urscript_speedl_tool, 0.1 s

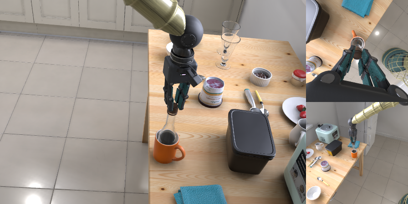R 133 657 781, 1 100 0, -97 1 -26, 21. Camera 906, 7 65 76, 99 -10 0

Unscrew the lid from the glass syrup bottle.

speedl(in_tool([0.001, 0.001, 0.000, 0.04, 0.01, -2.04]), a=5)
rq_move(208)
